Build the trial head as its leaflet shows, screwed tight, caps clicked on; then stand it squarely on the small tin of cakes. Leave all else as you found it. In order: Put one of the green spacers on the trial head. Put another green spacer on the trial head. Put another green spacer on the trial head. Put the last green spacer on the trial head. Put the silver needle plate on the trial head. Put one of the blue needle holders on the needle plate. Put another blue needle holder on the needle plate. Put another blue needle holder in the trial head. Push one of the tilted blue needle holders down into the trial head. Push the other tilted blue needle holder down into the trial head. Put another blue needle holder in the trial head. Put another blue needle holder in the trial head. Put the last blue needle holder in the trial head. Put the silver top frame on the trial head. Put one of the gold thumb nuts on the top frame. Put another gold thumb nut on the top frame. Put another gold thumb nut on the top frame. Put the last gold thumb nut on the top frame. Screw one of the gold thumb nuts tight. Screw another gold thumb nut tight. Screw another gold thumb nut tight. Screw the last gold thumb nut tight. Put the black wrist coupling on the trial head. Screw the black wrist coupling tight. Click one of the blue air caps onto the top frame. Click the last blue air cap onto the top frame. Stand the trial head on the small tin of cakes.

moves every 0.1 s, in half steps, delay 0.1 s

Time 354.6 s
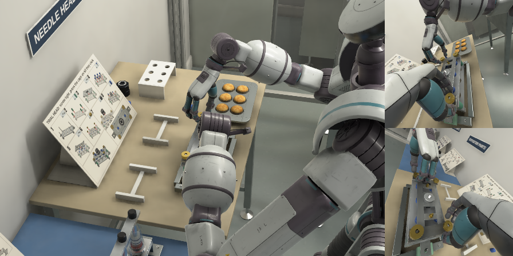C539 R503801636500600501422501437038t522530653i534589654m509587654e621792666 L511800580501600499525499403037t522471653i534413655m509414654e509780446

R498500499497464498500t500510500i500492500m500491500 L500502500501466503500t500491500i500508500m500509500
R499500497498492499500t500511500i500490500m500489500 L501502498499494502500t500489500i500510500m500510500
R501500498498518499500t500504500i500489500m500495500 L501502498499520502500t500502500i500505500m500505500
R500500500497546501500t500502499i500501500m500500499 L500500500499546502500i500505500m500501500
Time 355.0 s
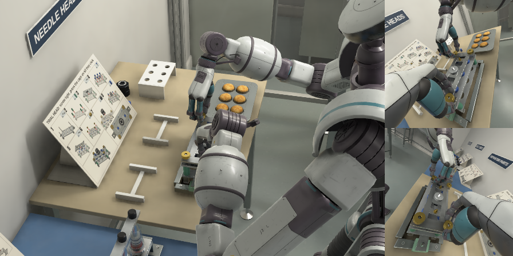C539 R503802637500600500449500414022t522537654i534581655m509579655e615789667 L511801580501600500556500417023t522465654i534421655m509422655e513786450

R500502500499568502500t501508497i499501499m500498498 L500502500499568502500t500494498i499502499m500503498
R502500501500582500500t502514495i498499498m500495497e549534472 L500502500500582500500t500487497i499505498m500505497
R503498499499588502500t503513496i499496498 L498500499499588497500t501483496i499506497m500507497
R501498498501590503500t502513497i499493499m499493498e528546449 L498498499500592496500t501485497
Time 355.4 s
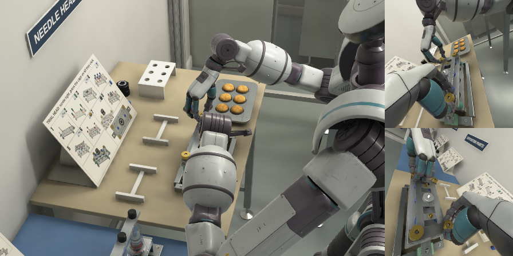C539 R503802637501600500416501446020t521539653i534581654m509579654e623794664 L511801580499600499514499401020t522465653i534423654m509424654e507777444

R501498498502590501500t502512497i499493499 L497498501502592497500t500487497i499507498e465464528
R501498498502588501500 L497498501501588498500
R501498498502584501500m500494498 L499500502499584497500
R500498500502570501500 L499498502499570497500
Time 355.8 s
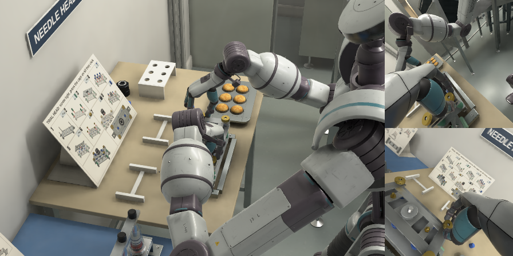C539 R503802636500600499400501509019t521539653i534581655m508578654e626804652 L511801580499600500450500414019t523463653i534422654m509424654e499769449

R500498500502548501500 L497498501499550497500
R500498500503524499500t501507498i500496499m500497499 L499498502498524499500t500493499i499504499m500504499
R502496501503496499500t500501500i500499500m499500500 L500498500498496499500t500499500i500501500m500501500
R499496502503468499500t500499500i500501500m500501500 L500496500498470499500t500501500i500499500m500499500
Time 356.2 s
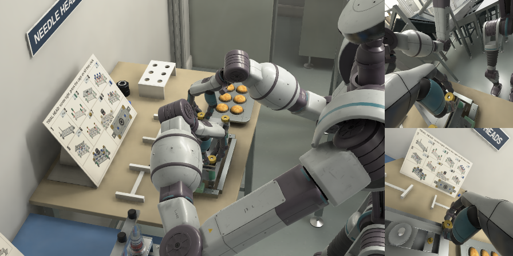C539 R503802636500600499411500545020t522539653i534581655m509577654e621809643 L511801580500600501422500438019t523463653i534422655m509424654e496767457

R499496502501444498500m500501500 L500496500500446500500
R499496502500426500500t499500500i500501500m500502500 L500498500499428502500t500501499m500500499
R500498500500414500500t499500500i500502500m500502500e524454563 L501500498502416501500i500499500m500499500
R500500500499408502500t499496500i500505500m500505500 L501500498502410501500t500504500i500496500m500495500
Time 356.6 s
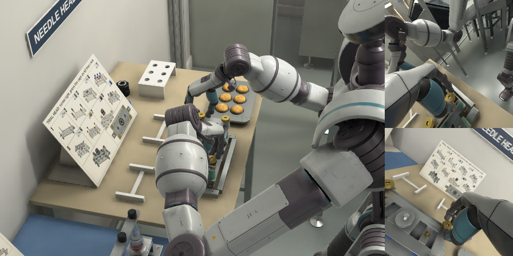C539 R503801636501600501401500510023t522537653i534582655m508579654e625803653 L511800580500600499449499414023t523465653i534420655m509422654e499768450

R497500501497408501500t500492500i500507500m500508500e492452557 L503500499502410501500t500508500i499492499m500491500
R497500501498410499500i500504500m501507500 L504502500502410501500t499506501i499493500e538552493
R497502501498412499500t500496500i500501500m501504500 L502500501503414502500t499503500i500496500
R497500501496420500500t500503500i500497500m501499500e450470525 L502500501501422503500t499498500i500500501m500501500
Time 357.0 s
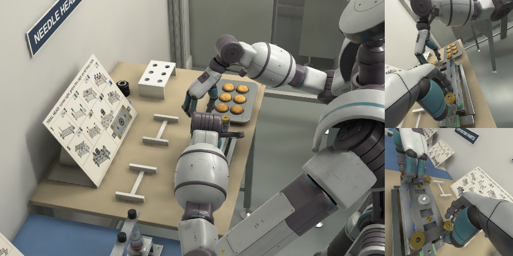C539 R503801636500600501412501453035t522532653i534588655m508585654e624793665 L511801580501600499506499400035t522470653i534415654m509416654e506775444

R497500501496438500500t500508500i500494500m500494500 L503502499501440503500t499493500i500505500m500506500
R498502499498460499500t500511500i500491500m500491500 L502502501501460503500t500491500i500508500m500509500
R500500500498488499500t500511500i500490500m500490500 L500500500498488503500t500489500i500510500m500510500
R501500498498514499500t500499500m500495500 L503500499498514503500t500496500i500508500m500505500
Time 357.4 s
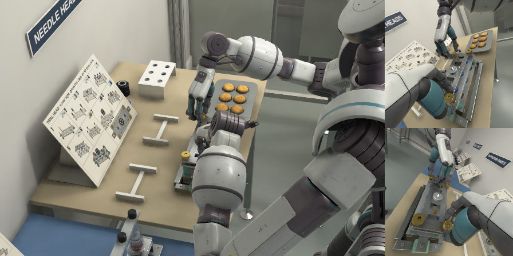C539 R503802637499600500449500414025t522536654i534583655m509582655e616788669 L511801580501600501557500418028t521466653i534417655m509419654e511784449

R501500498500542500500t500502499i499498499m500499499 L500502500499542502500t500502500i500506500m500505500
R502502501500564500500t501509497i499497498m500497498 L500502500500566500500t500496499i500502499m500502499
R502500501500578500500t502515496i499495498m499495498e549532472 L498502499501580498500t501490497i499504498m500503498
R502500501500588500500t502516496i499493498m499493498 L498502499499586497500t501484496i499506498m500505498
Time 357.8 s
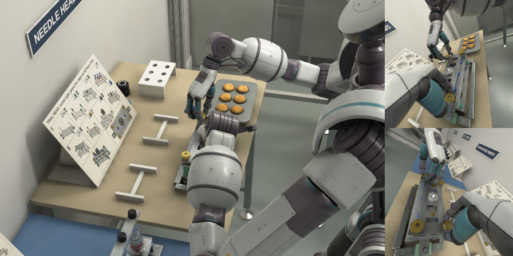C539 R503802636500600500428500431021t521537653i534579655m509579654e621790667 L511801580499600500532500405022t521466654i534423655m509424655e508779445

R502500501499592502500i499492498e530544453 L498500499499590497500t501483496i499507498m500506498
R502500501501592503500m500493497 L497500501499592497500
R502500501502590501500 L497500501499590497500t500485496m499507497
R500498500502584501500e479548434 L497500501499584497500t500486496
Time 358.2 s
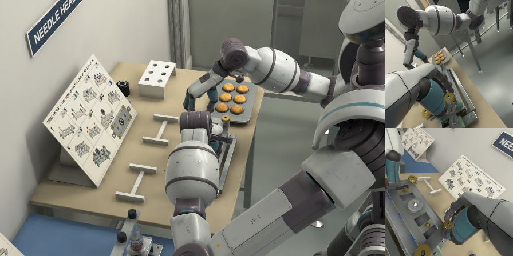C539 R503802636501600499400501490019t521539653i535579655m509578654e627799658 L511801580499600499467499406019t522463653i535423655m509423655e500768446

R502500501502574501500 L497500501499574497500
R502500501502554501500 L498500503499554497500
R502498501503532499500 L499500502498532499500
R500498500503514499500 L499500502498516499500
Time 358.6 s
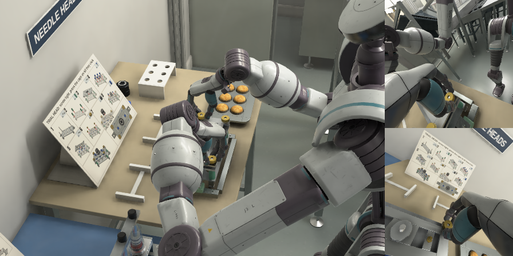C539 R503802636499600499409500542019t522539653i535579655m509578654e623808645 L511801580500600501424500435019t522462653i535422655m508424654e495764456

hold
R501500503
Li498509497
R501500503500496500500t500509498i498494499m500497499 L499500502500496500500t500491498i499506499m500504499
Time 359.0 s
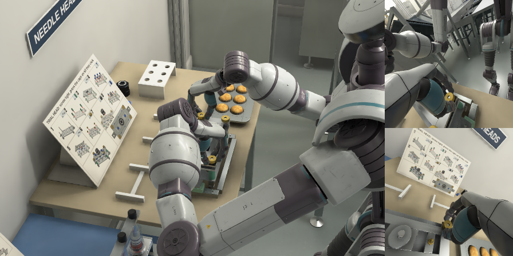C539 R503802636499600500412500548019t522539653i535579655m509578654e621809644 L511801580500600500420500441019t522463653i535422655m508424654e494764458

R499498502500486500500t500502500i500499500m500499500 L499498502500486500500t500498500i500501500m500501500
R499498502501470498500t500499500i500501500m500501500 L500498500499470502500t500501500i500499500m500499500
R499498502501448498500 L500498500499448502500
R497498501500428500500i500501500m500501500 L500498500500430500500t500501500i500499500
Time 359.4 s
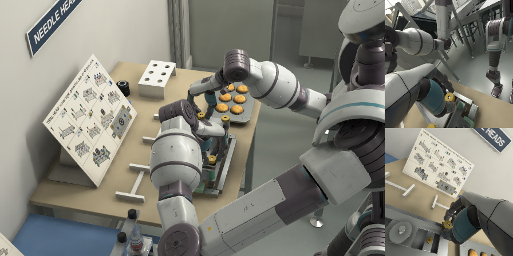C539 R503802636500600500407500538021t523538654i535580655m509578654e623807647 L511801580500600500427500432021t522464654i535421655m509423655e495764455

R499498502499416502500t500500499i500501500m500502500 L501500498502418501500i500499500m500499500
R499498502499410502500t499497500i500504500m500504500e513450565 L503500499502412501500t500504500i500496500m500496500
R499498502497408501500t499492500i500506500m500508500 L503500499502410501500t500507499i499492499m500492500e536538466
R497500501497408501500t499492500i499505499m500508500e476454549 L503500499503410502500m500492500
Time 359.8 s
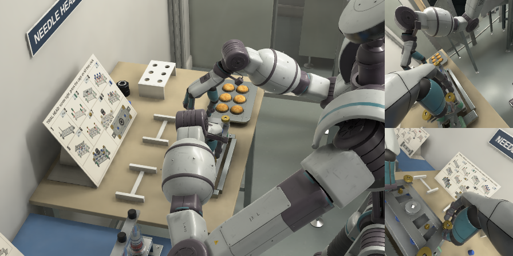C539 R503801636500600502402501480025t523536653i535582655m509581654e627797660 L511801580500600498477499403025t521466654i535419655m509421655e500767445

R496498502497412501500m500504500 L503500499503414502500i499496500
R498502499498416499500t500502500i499498500e450468525 L503502499501418503500t500499500i499500500m501500500
R497500501498434499500t500508500i500494500m500496500 L502500501501434503500t500494501i500505500m501505500
R497500501496454500500t500511500i500491500m500492500 L502502501501456503500t500491501i500508500m500509500
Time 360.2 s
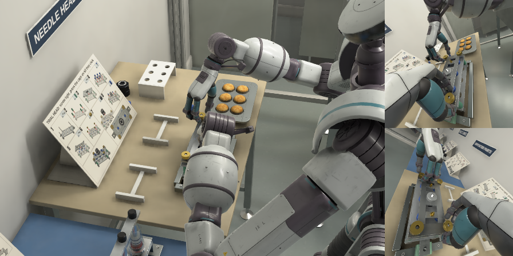C539 R503802637500600501434501425038t522529653i534587655m509588654e620789669 L511801580501600500541499409038t521471653i534413655m509414655e507778445

R500502500497482498500t500512500i500489500m500490500 L503504499499484502500t500489500i500510500m500511500
R501500498498510499500t500501500i500495500m500489500 L501502498499510502500t500493500i500511500m500505500
R501500498500536500500t500502499i499499499m500501500 L500500500499536502500t500502500i500506500m500500499
R500500500500560500500t501509497i499497498m500501499 L500502500499560502500t500495498i499501499m500503498
